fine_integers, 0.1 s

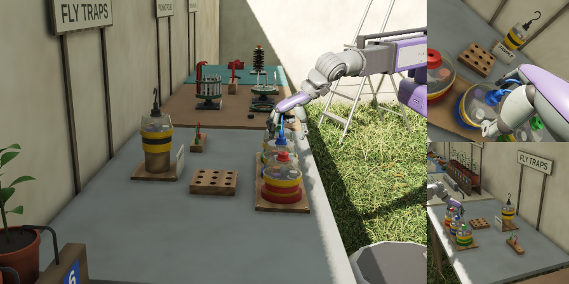R 616 371 146, -1 0 -100, 99 -14 -1, 71, tips 15 5 122, 24 91 123, 7 91 123, -9 31 78, -18 32 70. Base. Camera 766 1631 521, 5 -95 -30, -100 -5 0
61634,37097,14551,-23656,-20604,73,7132,1452,453,12179,2392,9106,12252,657,9062,12295,-856,3136,7843,-1783,3237,6998,0,0,0

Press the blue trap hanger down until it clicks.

61567,37122,13850,-23649,-20608,70,7137,1456,427,12175,2381,9020,12243,651,9068,12297,-847,3122,7752,-1758,3245,7090,-7,-10,0
